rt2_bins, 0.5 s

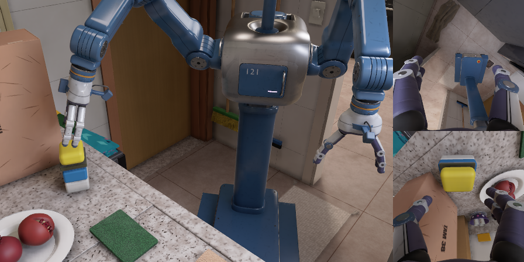R 594 -488 1102, 17 -31 -93, 86 51 -1, 102, tips 0 -60 146, 12 59 146, -12 59 146. L 547 225 1058, 0 0 -100, 0 -100 0, 126, tips 0 75 145, 12 -74 147, -12 -74 147. Camera 1321 -23 1584, -84 -15 -52, -18 98 0

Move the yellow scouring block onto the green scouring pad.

0 129 126 123 127 126 124 48 128 128 128 128 128 128 128 128 128 128 128 128 128 128 128 0 128 128 128 128 128 128 128 128 128
